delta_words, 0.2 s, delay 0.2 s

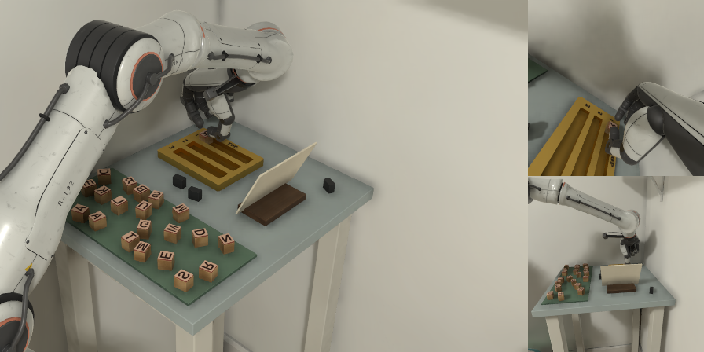R -78 736 1263, -1 99 15, -68 -12 72, 7, tips 25 46 154, 25 87 157, 9 62 105, -14 58 93, -31 57 82. Camera 769, 3 55 83, 100 -6 0

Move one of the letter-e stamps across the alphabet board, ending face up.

R right 15 up 28 near 14 cw 9 tipright 1 open 1t500499500i500501499m500500500r500499501l501499502
